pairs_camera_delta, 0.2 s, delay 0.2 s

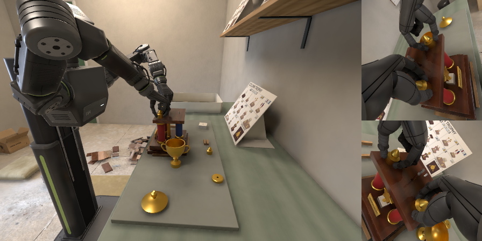R -92 -25 722, -1 93 37, 93 -13 36, 19, tips 13 25 103, 21 56 105, 5 57 105, -8 34 49, -18 33 44. L -85 -66 825, -1 92 39, -53 -34 78, 17, tips 14 -25 104, 20 -53 104, 5 -56 105, -8 -34 48, -18 -34 43. Base. Camera 440, 0 -93 -37

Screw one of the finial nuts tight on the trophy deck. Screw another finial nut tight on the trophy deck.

R: position x=+2 y=-1 z=+0 rotation rx=-0.1 ry=+55.6 rz=+21.1 grip=-14 thumb thumb_x=+1 thumb_y=+13 thumb_z=-4 index index_x=-2 index_y=-8 index_z=-2 middle middle_x=+0 middle_y=-8 middle_z=-2 ring ring_x=-1 ring_y=+1 ring_z=-1 little little_x=+0 little_y=+1 little_z=-1 | L: position x=+3 y=-1 z=-1 rotation rx=-1.4 ry=+55.2 rz=+22.2 grip=-15 thumb thumb_x=-3 thumb_y=-14 thumb_z=-4 index index_x=-1 index_y=+4 index_z=-1 middle middle_x=+0 middle_y=+6 middle_z=-2 ring ring_x=+0 ring_y=-1 ring_z=-1 little little_x=+0 little_y=-1 little_z=+0 | base forward=+0 left=+0 turn_left=+0.0
